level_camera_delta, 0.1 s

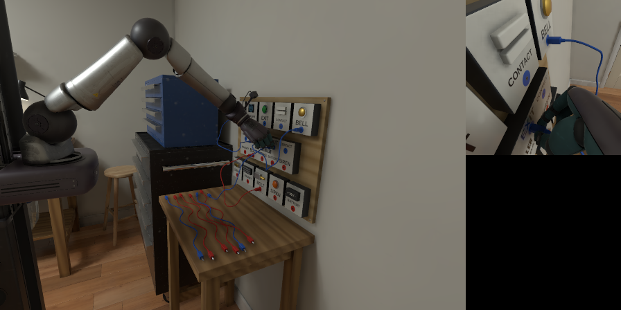R 151 165 895, 53 74 41, 48 13 -87, 0, tips 13 37 123, 16 57 126, 7 45 62, -10 43 56, -22 42 51. Base. Camera 456, 1 23 97, 100 -4 0

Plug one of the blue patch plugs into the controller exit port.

R500500501t502512496i503485494m500500500r500500500l500500500 B500500500
